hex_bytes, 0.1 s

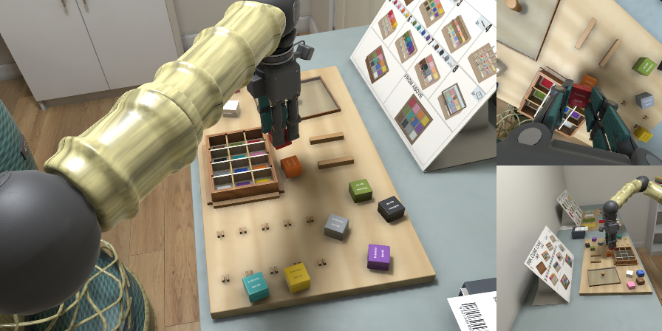R 1 567 653, 0 100 -1, 42 -1 -91, 32. Camera 691, -7 71 70, 99 10 0

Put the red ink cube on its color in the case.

7AF71882681A7FA8A5FFF
